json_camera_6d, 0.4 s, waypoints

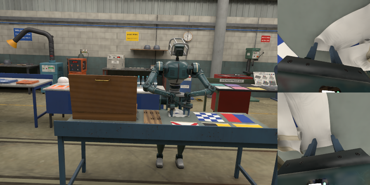R 344 234 2187, -3 98 21, -1 21 -98, 47. L 506 231 2203, -4 98 20, -73 -16 66, 41. Base. Camera 663, 3 -98 -20
{"right": {"position": [0.344, 0.234, 2.187], "rotation": [0.999, 0.033, -0.004, -0.011, 0.208, -0.978], "gripper": 0.047}, "left": {"position": [0.506, 0.231, 2.203], "rotation": [-0.678, 0.119, -0.726, -0.735, -0.158, 0.660], "gripper": 0.041}, "base": [0.000, 0.000, 0.000]}

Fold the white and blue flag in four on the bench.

{"right": {"position": [0.344, 0.236, 2.187], "rotation": [0.999, 0.034, -0.004, -0.011, 0.213, -0.977], "gripper": 0.048}, "left": {"position": [0.505, 0.236, 2.205], "rotation": [-0.672, 0.117, -0.731, -0.740, -0.151, 0.656], "gripper": 0.041}, "base": [0.000, 0.000, 0.000]}
